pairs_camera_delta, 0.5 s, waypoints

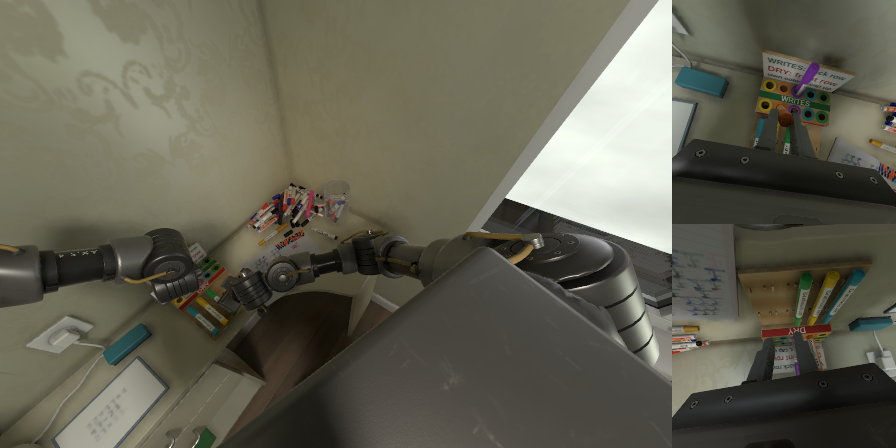R -327 201 692, -62 21 76, -40 74 -54, 27. L -448 168 642, -53 24 81, 55 -64 54, 17. Base. Camera 759, 0 -65 -76

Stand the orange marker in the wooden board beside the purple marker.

R: position x=-1 y=+1 z=+0 | L: position x=-23 y=-10 z=+11 rotation rx=-7.6 ry=+8.6 rz=-7.5 grip=-17 | base forward=+0 left=+0 turn_left=+0.0
